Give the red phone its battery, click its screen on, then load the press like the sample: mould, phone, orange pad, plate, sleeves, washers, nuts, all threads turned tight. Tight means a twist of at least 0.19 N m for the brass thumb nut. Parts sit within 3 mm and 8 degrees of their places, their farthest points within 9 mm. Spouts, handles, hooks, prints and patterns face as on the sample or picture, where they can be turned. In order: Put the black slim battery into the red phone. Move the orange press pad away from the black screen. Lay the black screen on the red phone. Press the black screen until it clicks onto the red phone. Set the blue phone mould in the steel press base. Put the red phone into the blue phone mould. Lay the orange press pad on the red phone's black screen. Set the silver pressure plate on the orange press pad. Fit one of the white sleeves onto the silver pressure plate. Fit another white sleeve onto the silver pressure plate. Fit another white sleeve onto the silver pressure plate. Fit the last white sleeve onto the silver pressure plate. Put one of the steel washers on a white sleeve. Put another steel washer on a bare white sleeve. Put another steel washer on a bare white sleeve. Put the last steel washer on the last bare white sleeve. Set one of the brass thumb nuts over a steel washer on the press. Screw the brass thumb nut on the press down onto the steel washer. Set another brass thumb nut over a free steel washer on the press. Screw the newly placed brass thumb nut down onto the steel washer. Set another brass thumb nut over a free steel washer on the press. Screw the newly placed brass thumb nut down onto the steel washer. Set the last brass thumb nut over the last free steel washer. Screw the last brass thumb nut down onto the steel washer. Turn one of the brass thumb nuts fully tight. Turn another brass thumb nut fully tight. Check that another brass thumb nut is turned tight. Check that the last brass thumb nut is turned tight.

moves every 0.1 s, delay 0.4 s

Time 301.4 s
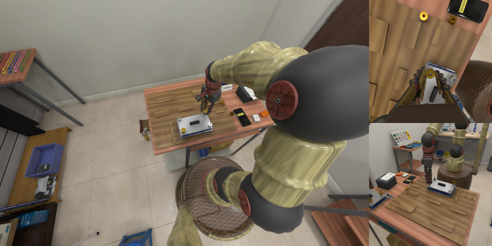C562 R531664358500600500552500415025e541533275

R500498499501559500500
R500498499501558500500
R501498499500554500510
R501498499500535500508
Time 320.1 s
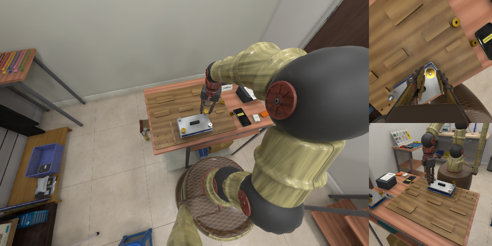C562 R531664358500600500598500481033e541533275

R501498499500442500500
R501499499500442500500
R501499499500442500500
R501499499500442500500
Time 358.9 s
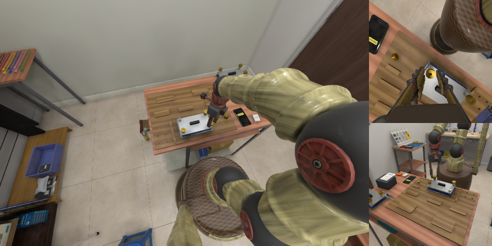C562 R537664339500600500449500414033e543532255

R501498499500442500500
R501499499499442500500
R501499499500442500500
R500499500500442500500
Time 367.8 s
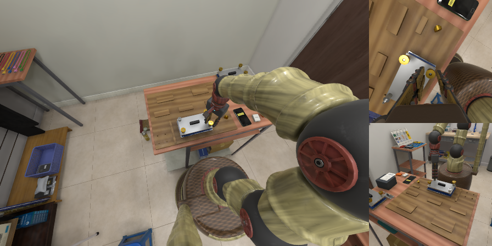C562 R537664339500600500580500440034e543531256

R501499499500442500500
R500499499500442500500
R500499499500442500500
R501498499500442500500
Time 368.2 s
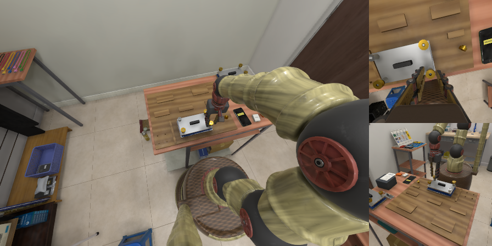C562 R537664339500600500598500520034e543531255

R501498499500442500500
R501499499500442500500
R501499500500442500500
R501499500500442500500
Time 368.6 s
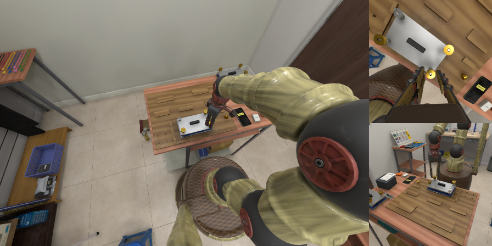C562 R537664339500600500551500586034e543531256

R501499499500442500500
R501499499500442500500
R501498499500442500500
R500498499500446500500
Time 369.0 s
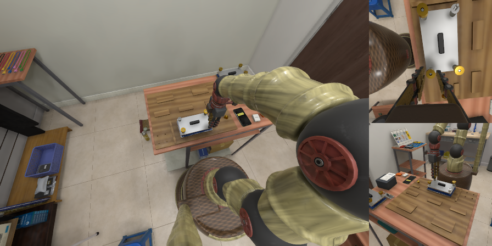C562 R537664339500600500471500596034e543531256

R500499499500465500500
R501499499500486500500
hold
R501498500501500501484
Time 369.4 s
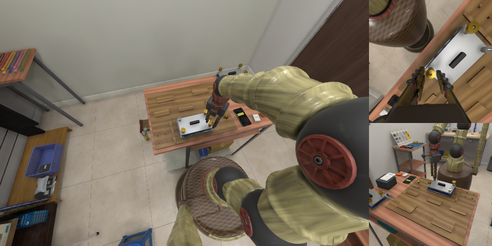C562 R537664339500600500410500543034e543531256

R501499499
hold
hold
hold
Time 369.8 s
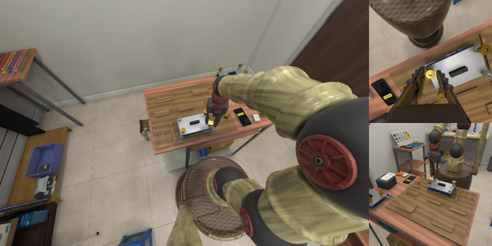C562 R537664339501600500401501513034e543531256

hold
hold
hold
hold
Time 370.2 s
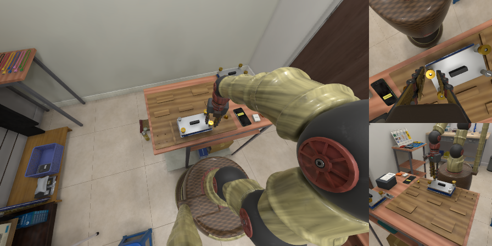C562 R537664339500600500401500513033e543531256

R501499500500500500490
hold
hold
R501499499500504500500
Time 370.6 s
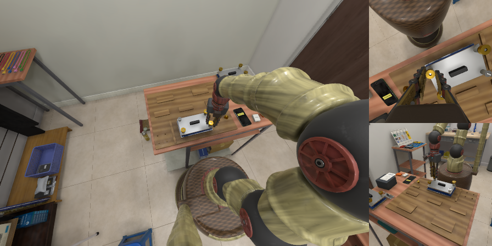C562 R537664339500600500401500513026e543531255

R501499499500523500500
R501499499500544500500
R501499499500556500500
R501499499500558500500
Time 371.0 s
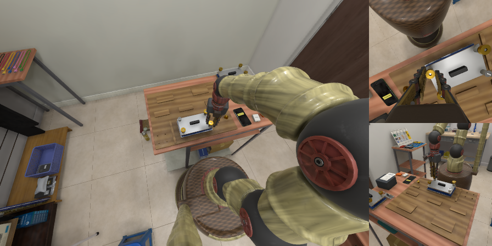C562 R537664339500600500401500513025e543531256

R501499499500558500500
R501499499500558500500
R501499499500558500500
R501499499500558500500
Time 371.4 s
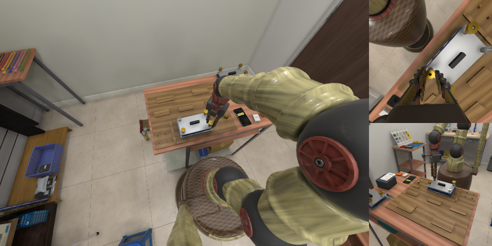C562 R537664339500600500415500552025e543531256

R501499499500559500500
R501499499500559501500
R501499499500558501500
R501499499500558500500
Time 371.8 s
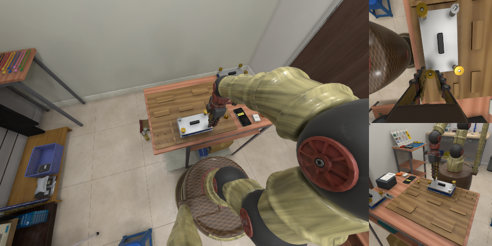C562 R537664339500600500491500600025e543531256

R501499499500558500500
R501499499500558500500
R500499499500558500500
R500498499500558500500
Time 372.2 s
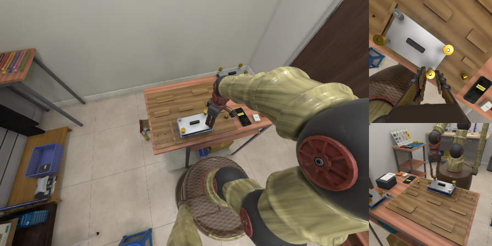C562 R537664339500600500568500573025e543531256

R500498499500558501500
R500498499500558500500
R500498499500558500500
R500498499500559500500
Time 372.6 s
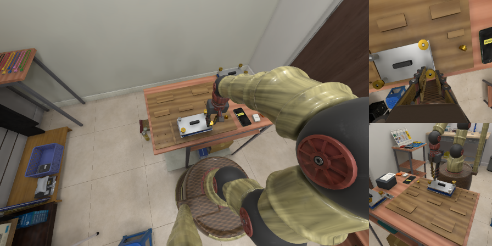C562 R537664339500600500600500499025e543531256

R500498499500559500500
R500498499501558500500
R500498499501558500500
R500498500500558500500
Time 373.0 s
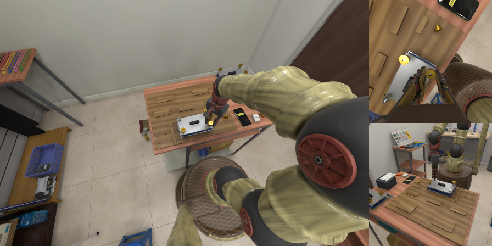C562 R537664339500600500566500425025e543531256

R501498500500558500500
R501498500501558500500
R501498500501559500500
R501498500501555500510
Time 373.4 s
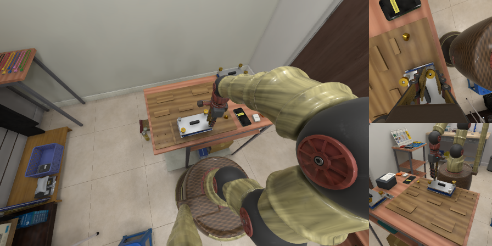C562 R537664338500600500489500401025e543531256

R501498500501535500508
hold
R501498499500502500500
hold
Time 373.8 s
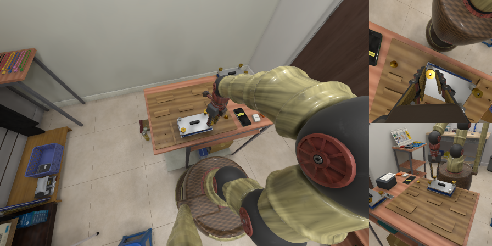C562 R537664339500600500419500442025e543531256

R501499499
Re500503497
hold
hold
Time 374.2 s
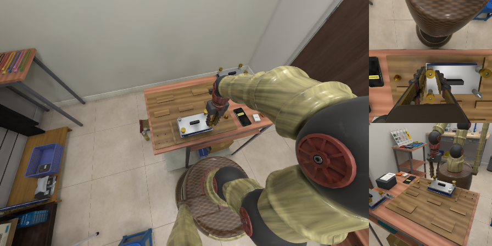C562 R537664339500600500405500470028e543531256

hold
R501499500500477500500
R501499499500454500500
R501499499500443500500
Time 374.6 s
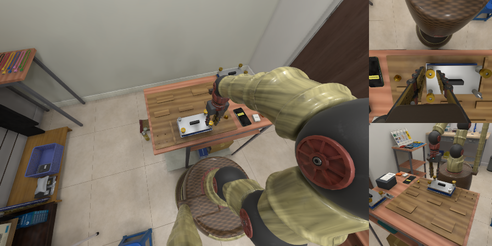C562 R537664339500600500405500470033e543531256

R501498499501442500500
R501498499500441500500
R501499499500442500500
R501499499500442500500
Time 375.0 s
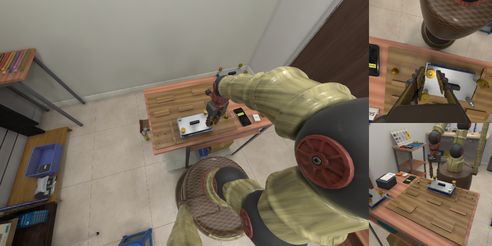C562 R537664339500600500419500442033e543531256

R501499499500442501500
R501498499500442500500
R501499499500442500500
R500499500500442500500
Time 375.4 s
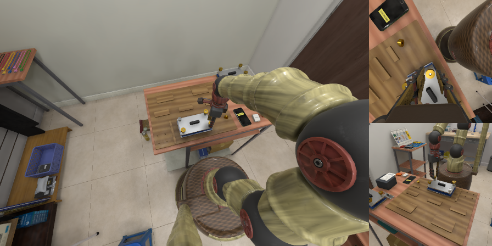C562 R537664339500600500489500401033e543531256

R501499499500442500500
R501498499500442500500
R501498499500442500500
R501499500500442500500
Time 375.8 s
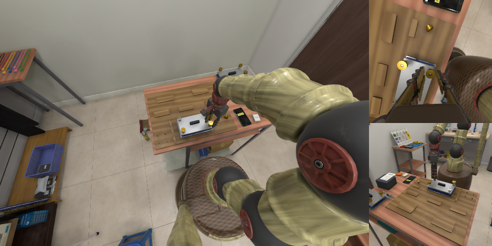C562 R537664339500600500566500425033e543531255

R501499500500441500500
R501499499500442500500
R501498499500442500500
R501499499500442500500
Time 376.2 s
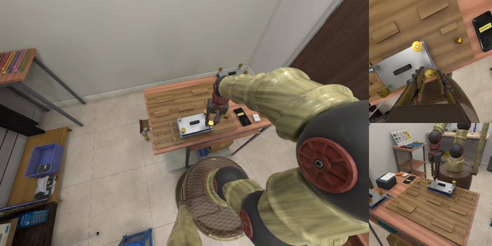C562 R537664339500600500600500498033e543531256

R501499500500442500500
R500499499500442500500
R500498499501442500500
R501498499501442500500
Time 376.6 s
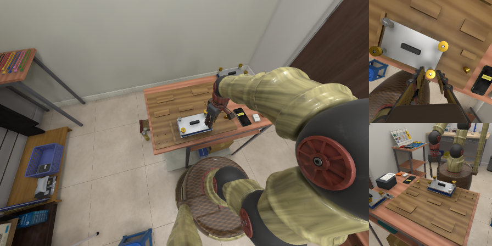C562 R537664339500600500568500573033e543531256

R501499499500442500500
R501499499500442500500
R501499500500442500500
R501498499500442500500
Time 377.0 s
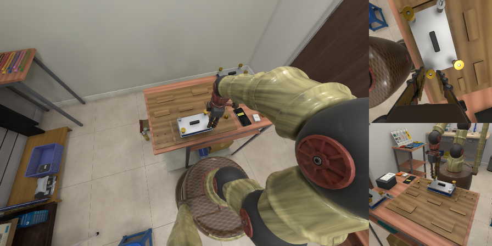C562 R537664338500600500492500600033e543531256

R501499499500445500500
R501499499500465500500
R501499499500486500500
hold
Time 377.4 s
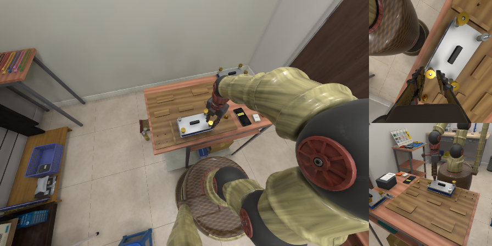C562 R537664339500600500421500561033e543531256

R501498499500500500484
hold
R500499500
hold
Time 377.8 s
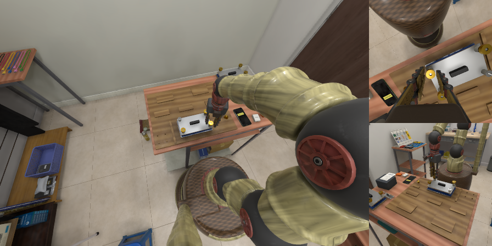C562 R537664339500600500401500513033e543531256

hold
hold
hold
hold
hold
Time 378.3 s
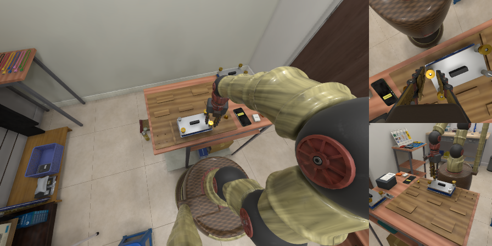C562 R537664339500600500401500513031e543531256

hold
hold
hold
R501499499500504501500
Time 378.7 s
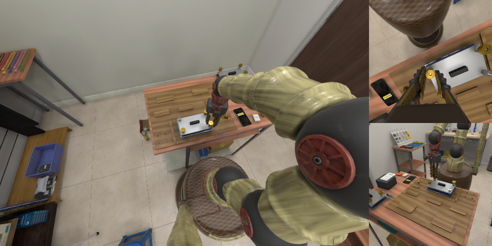C562 R537664339500600500401500513026e543531256

R501499499500523501500
R501499499500544500500
R501499499500556500500
R501499499500558500500
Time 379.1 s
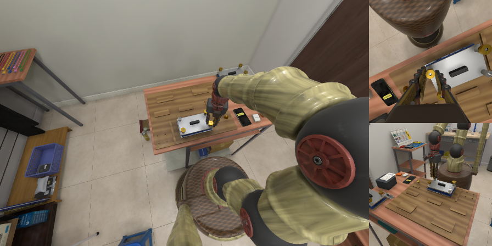C562 R537664339500600500401500513025e543531256

R501499499500558500500
R501499499500558500500
R501499499500558500500
R501499499500558500500
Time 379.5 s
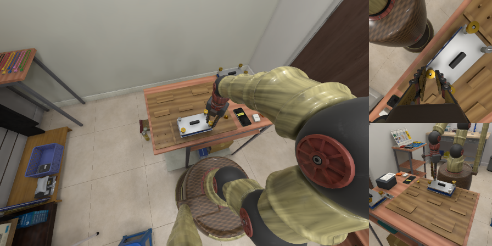C562 R537664339500600500421500561025e543531256

R501499499500558500500
R501499499500558500500
R500499499500558500500
R500498499500559500500
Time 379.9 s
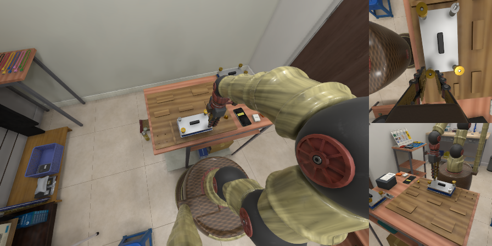C562 R537664339500600500491500600025e543531256

R500498499500559500500
R500498499500558500500
R500498499500558500500
R500498499500558500500
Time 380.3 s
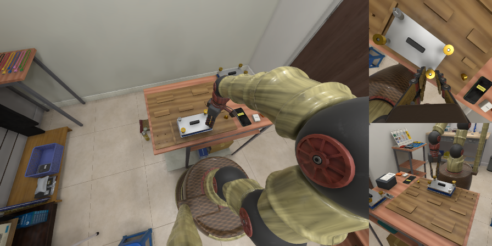C562 R537664339500600500568500573025e543531256

R500498499500558500500
R500498499500558500500
R500498499500558500500
R500498500500558500500
